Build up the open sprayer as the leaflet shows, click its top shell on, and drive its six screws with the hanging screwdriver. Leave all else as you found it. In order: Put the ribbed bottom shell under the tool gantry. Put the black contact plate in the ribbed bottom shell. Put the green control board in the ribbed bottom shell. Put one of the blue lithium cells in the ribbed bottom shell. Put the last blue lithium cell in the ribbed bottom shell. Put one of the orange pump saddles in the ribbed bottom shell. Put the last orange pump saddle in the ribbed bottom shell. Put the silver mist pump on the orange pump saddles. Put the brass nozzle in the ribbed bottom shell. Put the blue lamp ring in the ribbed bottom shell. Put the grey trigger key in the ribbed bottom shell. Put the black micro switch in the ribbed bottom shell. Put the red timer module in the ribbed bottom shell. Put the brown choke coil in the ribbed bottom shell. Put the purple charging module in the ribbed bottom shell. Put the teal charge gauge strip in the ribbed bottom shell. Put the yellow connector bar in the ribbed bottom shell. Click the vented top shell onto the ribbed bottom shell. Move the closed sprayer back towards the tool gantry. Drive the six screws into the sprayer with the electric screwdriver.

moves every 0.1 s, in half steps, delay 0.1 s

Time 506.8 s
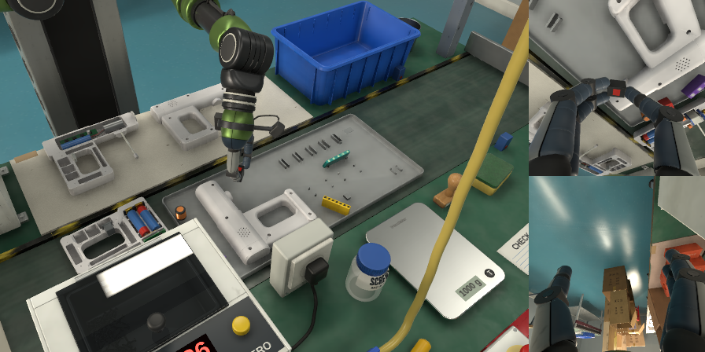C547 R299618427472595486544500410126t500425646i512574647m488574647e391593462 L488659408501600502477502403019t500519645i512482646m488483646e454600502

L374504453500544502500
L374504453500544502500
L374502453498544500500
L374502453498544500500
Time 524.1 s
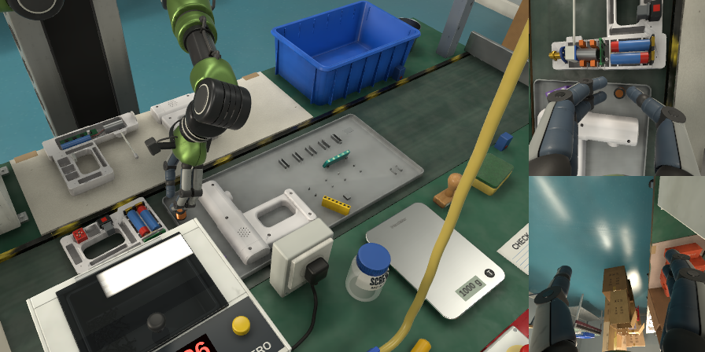C547 R299618427472595486544500410126t500425646i512574647m488574647e391593462 L461664393474590466448516584027t500523645i512478647m488479647e460596479

hold
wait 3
L500518502
L500536502
L500546502
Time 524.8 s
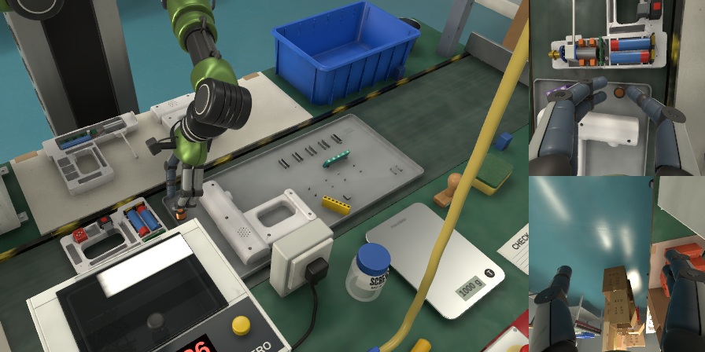C547 R299618427472595486544500410126t500425646i512574647m488574647e391593462 L461666393474591466448517584027t500523645i512478647m488479647e461596478

L500542502
L500528502
hold
hold
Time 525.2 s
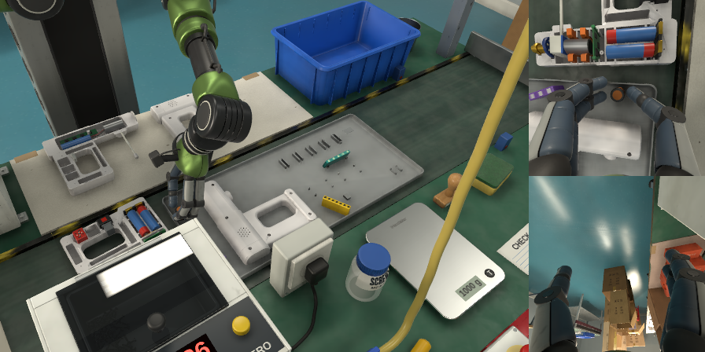C547 R299618427472595486544500410126t500425646i512574647m488574647e391593462 L461672393474590466448516584027t500523645i512478647m488479647e461595477

hold
Lt500496500i500504500m500505500
Li500505500m500506500
Lt500496500i500505500m500506500
Lt500496500i500505500m500506500
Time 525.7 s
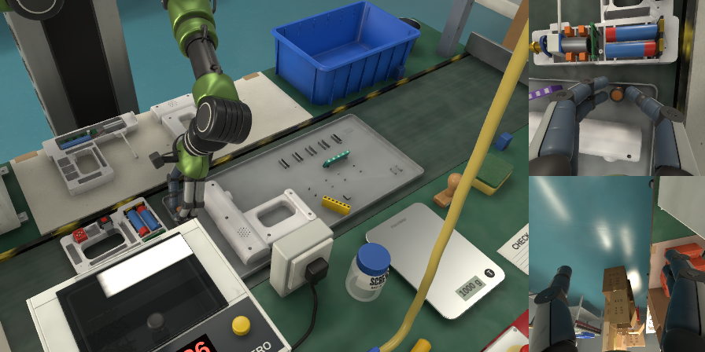C547 R299618427472595486544500410126t500425646i512574647m488574647e391593462 L461672393474591466448517584020t500519645i512482647m488483647e461595477

Lt500496500i500505500
Lt500499500i500501500m500502499
Lt500495498i500503499m500505498
Lt500492496i500505497m500508496
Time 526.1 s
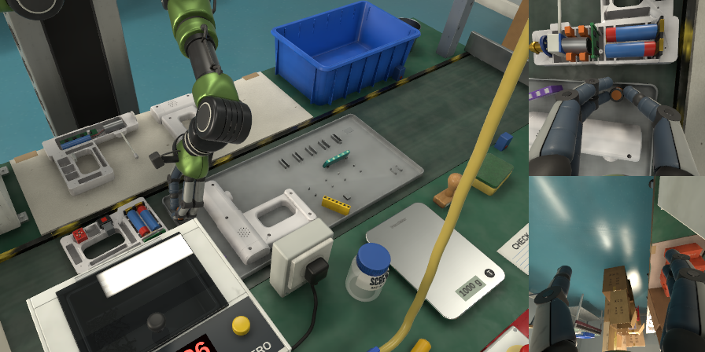C547 R299618427472595486544500410126t500425646i512574647m488574647e391593462 L461672393474591466448517584015t500518646i512486647m488485647e461595477

Lt500490496i500506497m500509496
Li500505498m500511496
hold
hold
